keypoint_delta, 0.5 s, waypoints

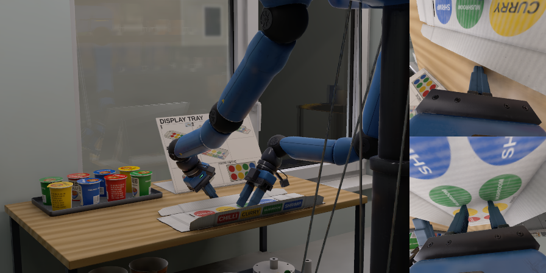R 126 516 1849, -51 80 -31, 53 1 -85, 45. L 23 521 1968, 50 81 31, -69 59 -42, 0. Base. Camera 1357, 0 16 99, 100 2 0

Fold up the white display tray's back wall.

R501510496501503502507502495 L504502493501501500501501500 B500500500
